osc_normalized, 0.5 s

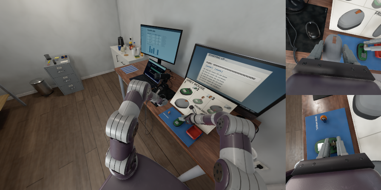R 590 32 52, 25 62 -75, 92 -39 -1, 24. L 604 229 134, 67 -29 -68, -39 -92 1, 61. Base. Camera 13 47 756, 61 41 -68, 56 -83 0

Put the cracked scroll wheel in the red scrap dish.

[-0.098, -0.274, 0.155, -0.023, 0.001, 0.007, 0.63, 0.000, 0.000, 0.000, 0.000, 0.000, 0.000, -0.17, 0.000, 0.000, 0.000]
